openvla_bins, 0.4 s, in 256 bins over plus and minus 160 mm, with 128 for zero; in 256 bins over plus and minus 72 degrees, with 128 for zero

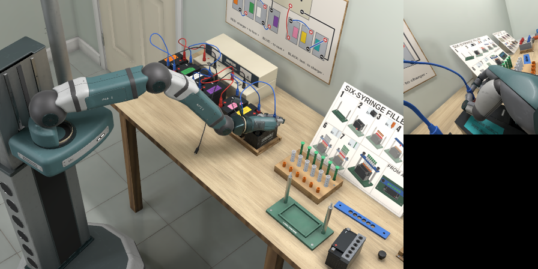R 283 -66 2031, 52 -24 82, 85 27 -46, 0, tips 19 35 106, 19 55 108, 6 44 63. Base. Camera 2226, 2 -73 -68

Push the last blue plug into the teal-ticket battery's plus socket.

128 135 135 126 129 125 0 128 128 128 128 128 128 128 128 128 128 128 128
